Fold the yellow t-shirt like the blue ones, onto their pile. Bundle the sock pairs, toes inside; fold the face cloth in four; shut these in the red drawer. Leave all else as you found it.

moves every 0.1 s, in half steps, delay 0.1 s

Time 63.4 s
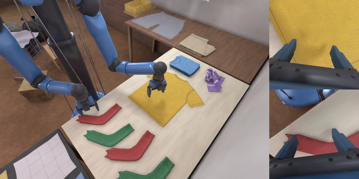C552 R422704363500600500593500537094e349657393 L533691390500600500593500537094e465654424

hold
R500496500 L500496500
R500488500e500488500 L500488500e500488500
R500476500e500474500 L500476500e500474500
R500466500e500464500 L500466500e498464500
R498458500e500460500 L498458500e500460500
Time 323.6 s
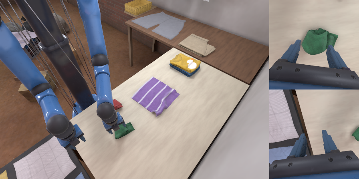C552 R425683306500600500573500569044e373644364 L472694329511599506588488545072e449630404

L495516495500496500500
L493526493500496500500
L493532495
L495534497500498500500
L498532498500498498500
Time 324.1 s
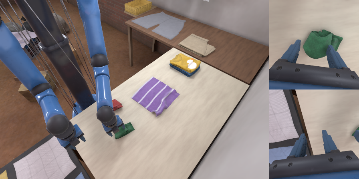C552 R425684306500600500573500569044e373644364 L471700328510599506587488548072e449629401

L500528500
L500522502
L502512502500500500492
L504506501502500498500
L507504503502500498484
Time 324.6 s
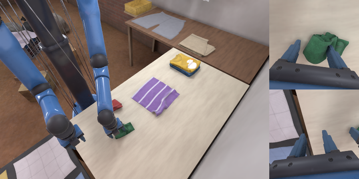C552 R425683306500600500573500569044e373644364 L471706328512599506587487548073e449628400

L507502505502500498500
L507500505501500496478
L507502505501500496500
L507502505503500495490
L509502505503500495490
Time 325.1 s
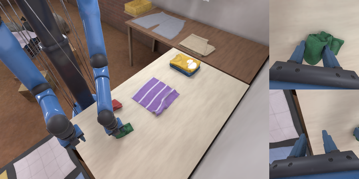C552 R425683306500600500573500569044e373644364 L473706329515598508586483548048e449628400

L507502505503500493491
L509500505505500491500
L507500505505500491493
L507502505507500491500
L507502505506500489500
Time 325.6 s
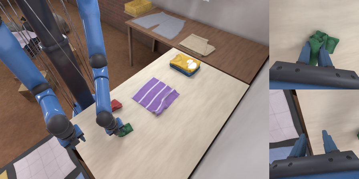C552 R425683306500600500573500569044e373644364 L475706330522597512584475547024e448627398

hold
L502502502502500498500
hold
L500500502500500500490
L500500502500500500490
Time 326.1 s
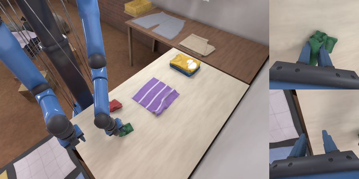C552 R425683306500600500573500569044e373644364 L476706330527595515583469546024e448625396

L500502502500500500490
hold
hold
L500502500500500500492
L500502500500500500492
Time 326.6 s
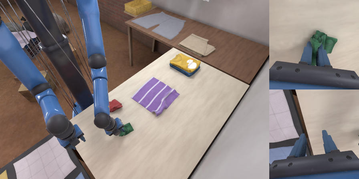C552 R425683306500600500573500569044e373644364 L476706331528595515583469546017e447626397

L500502500500500500493
L500502502500500500493
L500502502500500502493
hold
hold
hold
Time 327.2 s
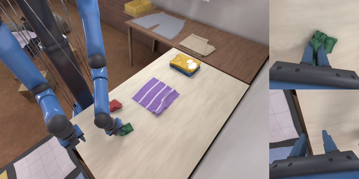C552 R425683306500600500573500569044e373644364 L476706331527595515583469546014e448625397

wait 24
L500500500498500502500
L502498500497500507500
L502492502492498511500
L503486504488498516500
L503482504487498522500
L505478503486498524500
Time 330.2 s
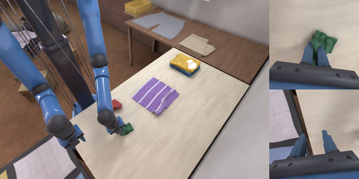C552 R425684306500600500573500569044e373644364 L476704331519598510585479548014e449629401

L507476505484500525500
L507478507484500527500
L509480507484498527500
L511482506484498527500
L511484508486498526500
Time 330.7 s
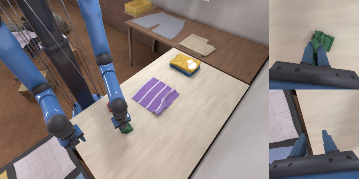C552 R425683306500600500573500569044e373644364 L478698332492599494586510550013e455634411

L511486508486498524500
L511490508484498525500
L512494510484498527500
L514494510484500527500
L513496508484500527500
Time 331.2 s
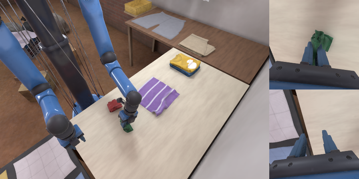C552 R425683306500600500573500569044e373644364 L482695335468593479579538548013e461635416

L511500508484498527500
L511504508484498527500
L509508507484498525500
L509510507484498525500
L507514505484498527500
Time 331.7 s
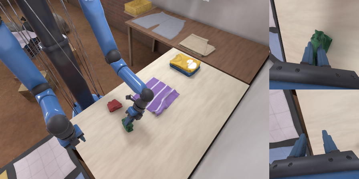C552 R425683306500600500573500569044e373644364 L485696337447578466566563541013e468633418

L505514503484498527500
L503514504485498523500
L502514502489500518500
L500510502492500513500
L500504502495500507500
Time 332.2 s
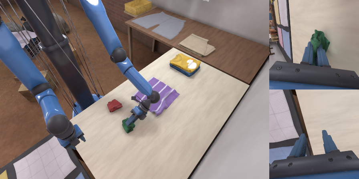C552 R425683306500600500573500569044e373644364 L486700338433560456551580533013e475628415

L500502500
L500500500500500502500
hold
hold
L502502502498500502500
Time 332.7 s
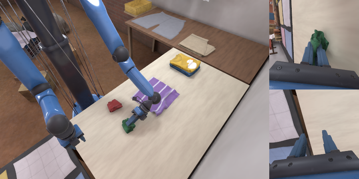C552 R425683306500600500573500569044e373644364 L486701338431557455548582532013e478626413

L505502503498500502522
L504498501498500502500
L500496502
L498492500500500498500
L498490500501500496500
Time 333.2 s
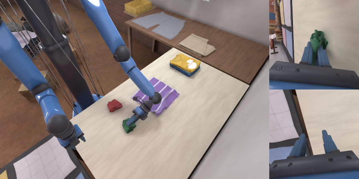C552 R425684306500600500573500569044e373644364 L487700338430556455546583531024e480625412

L498492500
L500496502504500497500
L509496507505500495500
L518496511505500493500
L525496516505500491500
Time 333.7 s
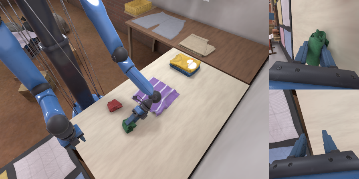C552 R425683306500600500573500569044e373644364 L488699339433560456550580533035e476628415

L529494520506500489500
L530492522510500484500
L529490520511500482500
L527486518515500479500
L523480515516500475500
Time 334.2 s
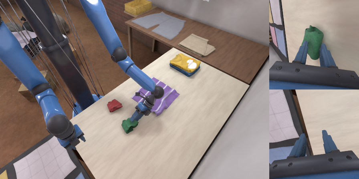C552 R425683306500600500573500569044e373644364 L495697344441571461559571539035e475631419

L514474512518500473500
L509466507520500471504
L500464500520502471500
L489466494520502471506
L482472489522500470500
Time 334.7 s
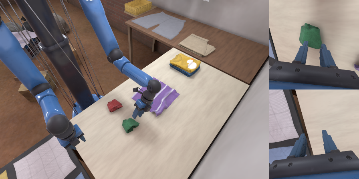C552 R425683306500600500573500569044e373644364 L499688346465591477576541550038e466635420

L477476485520500471500
L475484482518500473500
L475492484518500475504
L482498487516500475500
L487502492513500478500
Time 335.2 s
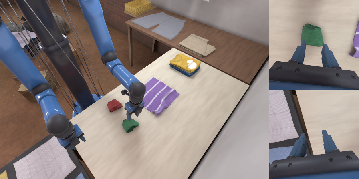C552 R425683306500600500573500569044e373644364 L493683342492600495583510555045e459634414

L491502495508500487500
hold
hold
hold
hold
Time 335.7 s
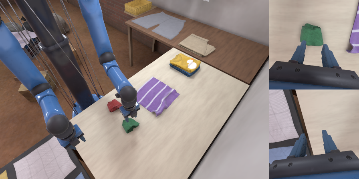C552 R425683306500600500573500569044e373644364 L491684341500600500584500555045e457634413

hold
L500500502
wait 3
B500502500
B500510500
L500500502 B500521500
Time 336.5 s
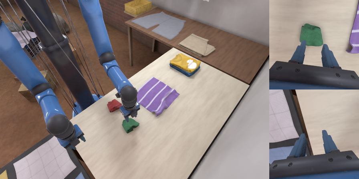C552 R425684306500600500573500569044e375644365 L492684342500600500584500555045e459634414

B500532500
B500540500
B500548499
B500554499
B500557500
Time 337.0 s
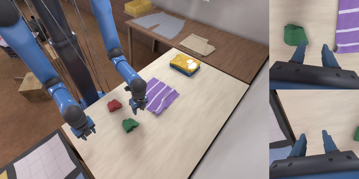C552 R438683319500600500573500569044e387644377 L505684355500600500584500555045e471634426

L500500500 B500558500
B500558499
B500556499
B500551500
R498500498 B500544500
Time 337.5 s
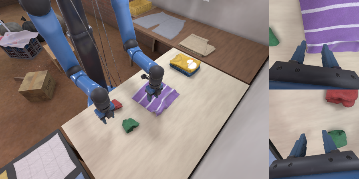C552 R461683341500600500573500568044e410644400 L528684377500600500584500555045e494634449

B500536500
B500527500
B500516500
B500506500
hold
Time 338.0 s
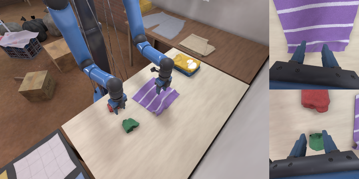C552 R475683354500600499573501568044e423644412 L542684389500600499584501555045e507634461

hold
hold
hold
hold
hold
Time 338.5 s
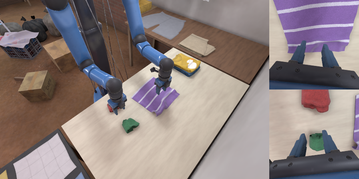C552 R474684353500600500573500568044e423644412 L541684389500600500584500555045e507634461

hold
hold
hold
hold
hold
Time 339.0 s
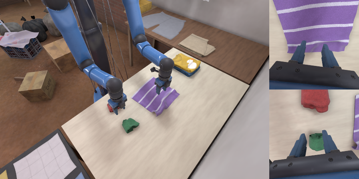C552 R474684354500600500573500568044e423644412 L541684389500600500584500555045e507634461

hold
hold
R504500501500496500500 L502498502500504500500
R510498502500490500500 L507498503500508500500
R523496503500482500500 L511498504500514500500
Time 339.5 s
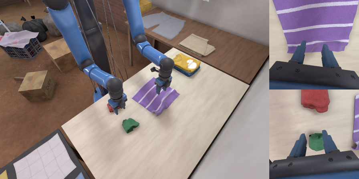C552 R475684354500600500572500569044e424644412 L542684389500600500584500554045e508634461

R533496505500476500500 L517498505500522500500
R539496506500470500500 L521498507500528500500
R544494507500464500500 L524496509500530500500
R546494507500464500500 L526496510500532500500
R548494507500464500497 L524496509500532500497
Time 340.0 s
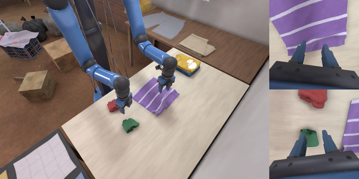C552 R484683355500600500552500585044e429643410 L547684391500600500594500534045e510634461

R548494507500464500497 L524496509500532500500
R546494507500464498500 L526496510500532500500
R546494507500464498500 L526496508500532500500
R546494507500464500500 L524496509500532498500
R546494507500462500500 L524496510500532498500
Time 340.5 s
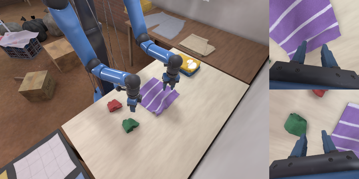C552 R497681357500600500519500598041e436640406 L554683393499600500600501503042e513633461

R546494507500462500500 L524496510500532500500
R546494507500464500500 L526496508500532500500
R548494507500464500500 L526496508500532500500
R546494507502464500500 L526496508500532500500
R546494507502464498500 L526496510500532500500
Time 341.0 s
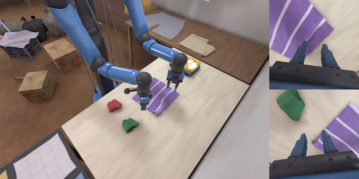C552 R512680359499600500480500598041e448634403 L561682396500600500595500468042e517632461

R546494507500464498500 L524496509500532498500
R546494507500464500500 L524496509500532498500
R546494507500464500500 L524496510500532500500
R545494505500464498500 L524496510500532500500
R541496506500468498500 L523496507502528500500
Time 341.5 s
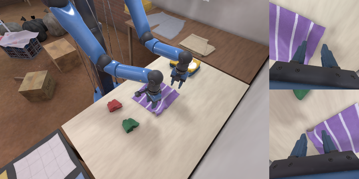C552 R525678361500600500447500585041e457628400 L568681399500600499580500440042e520631462

R535496507500474500500 L519496505502524500500
R523496505500480500500 L513496504500516500500
R512496502500488500500 L507498505500510500500
R506498501
hold
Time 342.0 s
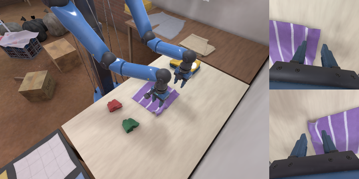C552 R532678362500600500432499573041e462625399 L572680400500600500569500428042e522629461

hold
L500500500
R500510500e498512500 L500510500e498512502
R500526500e498528500 L500526500e498528502
R500540500e498540500 L500540500e498540502
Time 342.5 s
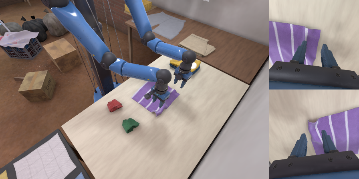C552 R532681362500600500431500573041e462628399 L572683400500600500569500428042e522632461

R500546500e498544500 L500546500e498544502
R500546500e498544500 L500546500e498544502
R500536500e500542500 L500536500e500542500
R498520500e500528500 L500520500e500528500
hold
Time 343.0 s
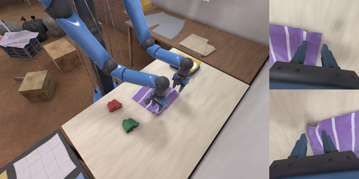C552 R532691362500600500431500573041e462639399 L572694400500600500569500428042e522643461

hold
hold
hold
hold
R495500507 L493502505
R490502516 L486502512
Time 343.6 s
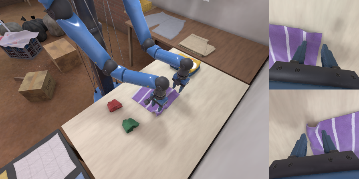C552 R532691362500600500432500573041e462639399 L572694400500600500569500428042e522643461

R480506527 L475506524
R471510535 L466512531
R469518537500498500500 L461520534
R473526537 L461524534
R479536532500500500500 L466530530
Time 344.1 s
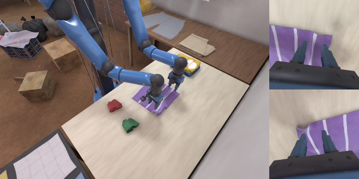C552 R525695370500600500431500572041e453646406 L564697408500600500569500428042e514650470

R485542523 L471536523
R492546515 L476538518498502498500
R496544511 L482536515
R497534507 L489526510500500500500
R498522502 L494516503
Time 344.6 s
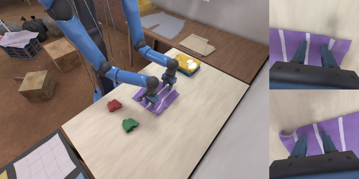C552 R522705375500600500431500572041e450649409 L558706413501600499568499427042e508654476

R496510503 L496508503
R493504507500500500497 L495504505500500502497
R488506512500500500500 L493506507
R480504517 L490504512
R475504524500500500496 L486504514502500500496
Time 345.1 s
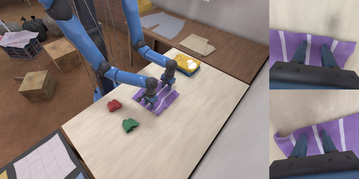C552 R521708377501600500431501572041e447650411 L556708414500600499568499427041e507655478

R474506526500500500509 L486504514
R473504524 L486504514500500502503
R477504520 L488504514
R484506515 L493506509
R489504510 L497504507
